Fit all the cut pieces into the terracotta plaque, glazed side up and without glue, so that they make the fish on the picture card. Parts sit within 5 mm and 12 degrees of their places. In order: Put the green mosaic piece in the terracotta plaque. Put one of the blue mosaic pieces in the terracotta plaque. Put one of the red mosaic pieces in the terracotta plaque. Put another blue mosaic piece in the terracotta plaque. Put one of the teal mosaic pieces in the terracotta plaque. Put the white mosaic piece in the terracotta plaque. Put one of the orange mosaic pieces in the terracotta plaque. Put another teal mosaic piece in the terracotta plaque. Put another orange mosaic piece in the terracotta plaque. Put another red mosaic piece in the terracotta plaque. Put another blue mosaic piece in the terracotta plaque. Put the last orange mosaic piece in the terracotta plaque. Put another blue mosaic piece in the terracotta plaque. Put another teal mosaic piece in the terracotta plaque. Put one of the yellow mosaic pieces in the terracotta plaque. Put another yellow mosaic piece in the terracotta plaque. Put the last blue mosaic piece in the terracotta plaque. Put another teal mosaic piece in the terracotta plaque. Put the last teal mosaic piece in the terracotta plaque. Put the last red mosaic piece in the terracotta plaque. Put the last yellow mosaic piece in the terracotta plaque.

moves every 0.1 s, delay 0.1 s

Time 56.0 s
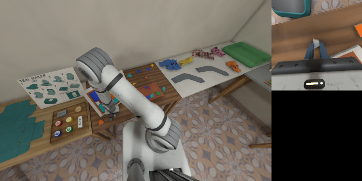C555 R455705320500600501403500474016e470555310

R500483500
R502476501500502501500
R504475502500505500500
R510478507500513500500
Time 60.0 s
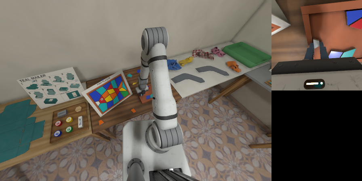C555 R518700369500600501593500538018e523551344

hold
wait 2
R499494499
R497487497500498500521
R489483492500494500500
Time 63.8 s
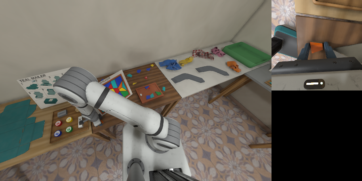C555 R425705302499600501444498583043e458559292

hold
hold
R500500500500500500496
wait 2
R500491500
R501483500
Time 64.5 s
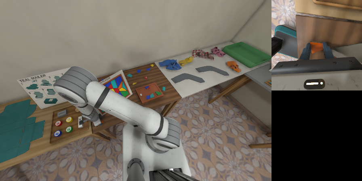C555 R426704302499600501444499583035e459558292

R503476501500501500500
R507475504500503500500
R516478511500507500500
R528483518500512500500
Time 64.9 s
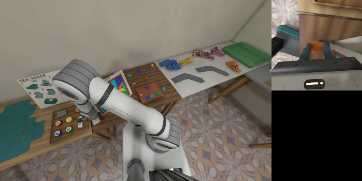C555 R429694304498600501447498585035e465550292

R541490527500517500500
R550496532500521499500
R554500535500523499500
R555501535500524499500
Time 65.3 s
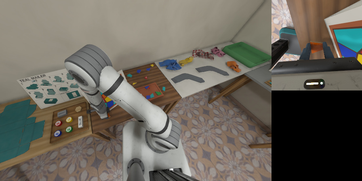C555 R444692315499600501468499595035e472546299

R555500536500524500500
R555500536500524500500
R555500535500523499500
R555500535500523499500
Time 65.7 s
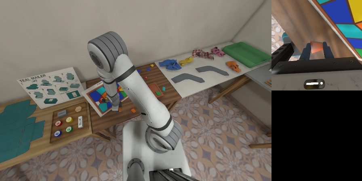C555 R467692329498600500502500600035e483543312

R555500535500523499500
R555500536500524500500
R554500536500524500500
R554500536501524499500
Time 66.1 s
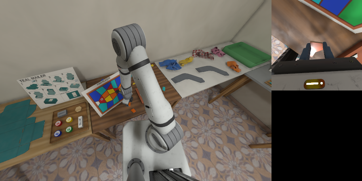C555 R492692345499600500538500593035e502542328

R555500536501523499500
R555500536500523499500
R555500536500523500500
R554500536500524500500
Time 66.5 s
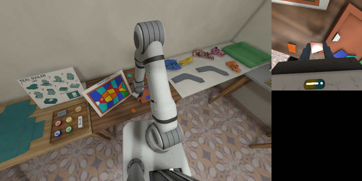C555 R514692360499600500566500576035e520543337

R554500535500524499500
R553501535500523499500
R547504531500520499500
R538507525501516499500
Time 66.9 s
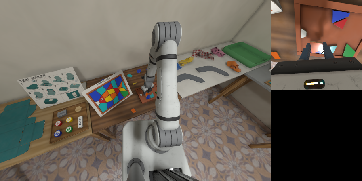C555 R533693372499600500584500554035e533545341

R526508517501511499500
R515505511500506500500
R507502505500503500500
hold
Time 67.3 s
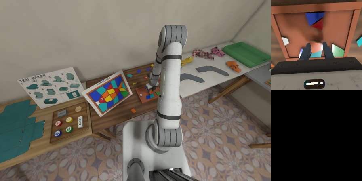C555 R542695378500600501591500541035e541549345

R500500500
hold
hold
R500501500
R500503500
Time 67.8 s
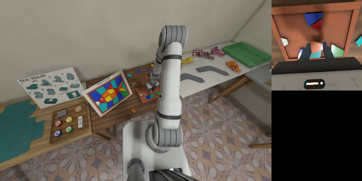C555 R543695378500600501591500541035e541550345

R499505500
R499506500
R500506500
R500506500
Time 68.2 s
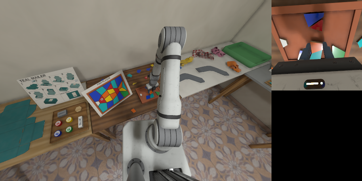C555 R542697378500600501591500541035e541551346

R500506500
R500505500500500500510
R500503500500500500506
hold
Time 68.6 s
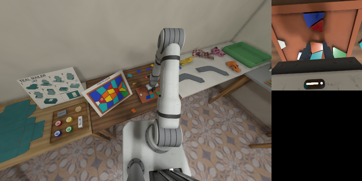C555 R542700378500600501591500541035e541553347

hold
R500500500
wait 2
R499494500
R498487502500498500531
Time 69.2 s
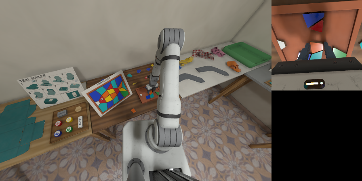C555 R542699378500600501591500541041e541553347

R492483510500492500500
R484484519500485500500
R473490530500475500500
R466496539500468500500
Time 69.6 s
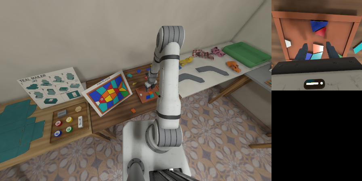C555 R536693385500600501581500558063e537550346

R460499546500462500500
R457500550500459500500
R455500551501457500500
R455500551501457501500
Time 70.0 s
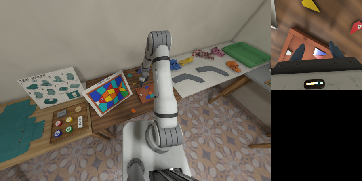C555 R521693402500600500544500590072e529556349

R455500551500457501500
R455500551500457500500
R455500551501457500500
R456500550501458501500
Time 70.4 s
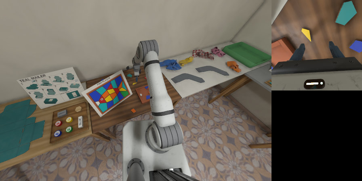C555 R503693423500600500485500599072e519569355

R462505543501464501500
R470510535501471500500
R479511524501480500500
R488508515501488501500
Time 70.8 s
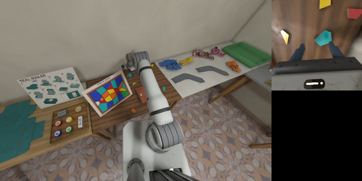C555 R489695439500600501441500581072e512588361

R495504507501494501500
hold
hold
R500499500
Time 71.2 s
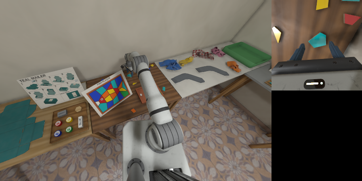C555 R486697442500600501435499576072e510595362

hold
hold
R500507500
R500514501
R500518500
